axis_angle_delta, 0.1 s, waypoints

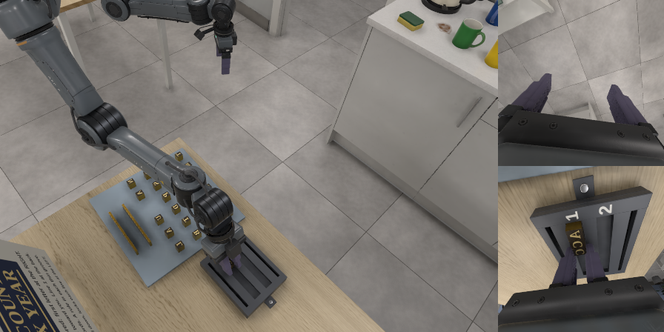R 427 -736 44, 17 -29 -94, 86 51 0, 19. L 545 18 75, 0 0 -100, 0 100 0, 94. Base. Camera 329 -1063 932, 19 56 -80, 97 -23 7

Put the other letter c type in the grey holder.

right position: -0.1 0.0 0.0; rotation: 0.29 -0.94 0.19 0.4; gripper: 2.9
left position: 0.0 0.1 0.1
base: 0.0 0.0 0.1
